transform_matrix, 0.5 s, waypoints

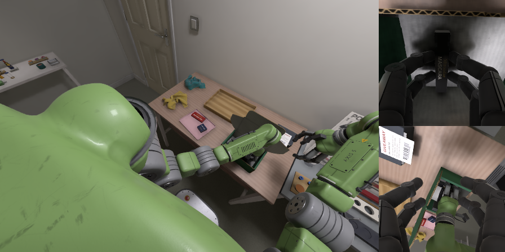R 583 -169 239, 6 22 -97, -91 -38 -14, 56, tips 18 -36 147, 18 36 146, -18 36 146, -18 -36 146. L 529 -26 32, 3 1 -100, 5 100 1, 18, tips 18 16 147, 18 -17 146, -18 -17 146, -18 17 146. Base. Camera 88 46 762, 42 37 -83, 66 -75 0
right matrix: 0.400 -0.914 0.062 0.583 -0.900 -0.379 0.215 -0.169 -0.173 -0.142 -0.975 0.239; gripper: 0.056; thumb: 0.018 -0.036 0.147; index: 0.018 0.036 0.146; middle: -0.018 0.036 0.146; ring: -0.018 -0.036 0.146
left matrix: -0.998 0.052 0.029 0.529 0.052 0.999 0.007 -0.026 -0.029 0.008 -1.000 0.032; gripper: 0.018; thumb: 0.018 0.016 0.147; index: 0.018 -0.017 0.146; middle: -0.018 -0.017 0.146; ring: -0.018 0.017 0.146
base: 0.000 0.000 0.000

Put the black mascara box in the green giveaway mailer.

right matrix: 0.375 -0.925 0.061 0.584 -0.911 -0.356 0.209 -0.167 -0.172 -0.134 -0.976 0.239; gripper: 0.048; thumb: 0.018 -0.030 0.147; index: 0.018 0.030 0.146; middle: -0.018 0.030 0.146; ring: -0.018 -0.030 0.146
left matrix: -0.998 0.052 0.032 0.529 0.052 0.999 0.005 -0.026 -0.031 0.007 -0.999 0.029; gripper: 0.003; thumb: 0.018 0.014 0.146; index: 0.018 -0.015 0.146; middle: -0.018 -0.014 0.146; ring: -0.018 0.013 0.146
